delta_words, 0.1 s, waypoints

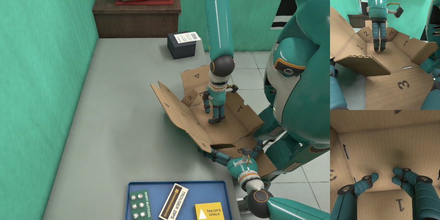R 175 682 567, -1 100 -1, 35 -1 -94, 29, tips 0 -23 143, 12 25 145, -12 22 145. L 222 673 437, -13 25 96, 99 2 13, 126, tips 0 102 125, 12 -102 129, -12 -103 129. Base. Camera 1500, 0 76 65, 100 0 0

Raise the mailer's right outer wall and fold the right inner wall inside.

R down 7 away 2 tipaway 0 open 9t500495502i500502502m500504501 L right 28 down 2 away 22 ccw 5 tipleft 2 close 1t500500500i500500501m500500500 B500499500
